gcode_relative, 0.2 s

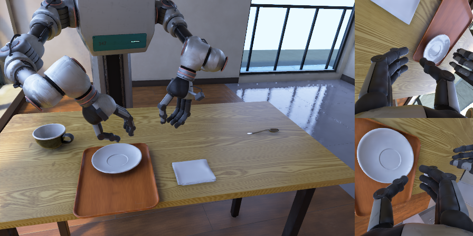R 708 -177 877, -2 53 -85, -3 85 53, 24, tips 0 -22 145, 23 20 147, 0 20 146, -23 20 146. L 691 -11 878, 7 -39 -92, 16 -90 40, 23, tips 0 21 145, 23 -20 147, 0 -20 146, -23 -20 146. Base. Camera 1363 -342 1286, -78 42 -47, 46 89 4

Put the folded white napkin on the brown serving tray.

T1 G91 G1 X0.0 Y0.0 Z0.0 A0.0 B0.0 C0.0 S23.6
T2 G91 G1 X0.0 Y0.0 Z0.0 A0.0 B0.0 C0.0 S23.6
M100 (base) 9.2 28.3 5.9
